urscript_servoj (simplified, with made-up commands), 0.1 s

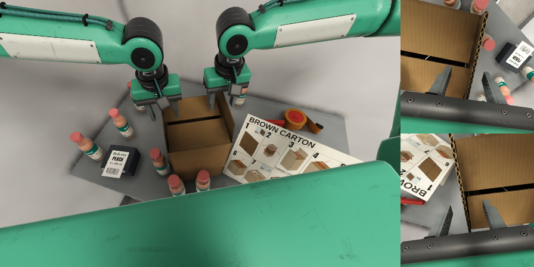R joints 106 41 -103 124 98 -81 -102, 455 -137 355, 1 1 -100, -5 100 1, 56. L joints 106 25 -101 119 100 -79 -87, 442 37 356, 0 -1 -100, -3 100 -1, 56. Torso joints 732. Base. Head -10 58. Camera 123 -12 748, 51 -9 -85, -17 -99 0
right: servoj([1.8530, 0.7169, -1.7922, 2.1705, 1.7185, -1.4151, -1.7737])
right: rq_move(125)
left: servoj([1.8464, 0.4442, -1.7619, 2.0843, 1.7477, -1.3833, -1.5130])
left: rq_move(124)
set_torso([0.732])
set_base([0.000, 0.000, 0.0000])
set_head([-0.1731, 1.0178])

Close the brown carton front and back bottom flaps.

right: servoj([1.8526, 0.7175, -1.7919, 2.1674, 1.7187, -1.4159, -1.7772])
left: servoj([1.8462, 0.4459, -1.7618, 2.0817, 1.7477, -1.3842, -1.5170])
set_base([0.000, 0.000, 0.0001])
set_head([-0.1720, 1.0172])
